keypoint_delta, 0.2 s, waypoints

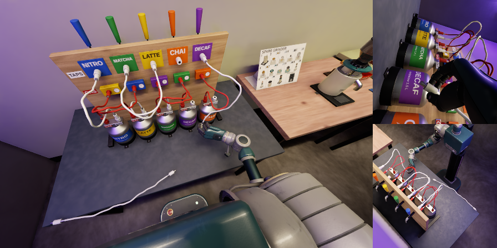R 91 597 390, -39 28 87, -91 -28 -32, 12, tips 16 34 124, 24 61 125, 6 60 125, -11 43 56, -22 41 51. Base. Head -16 56. Camera 719, 0 83 56, 100 0 0

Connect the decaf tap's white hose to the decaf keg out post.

R477474519515479508534490518t501530486i497485494m499486493r500500500l500500500 B500500500
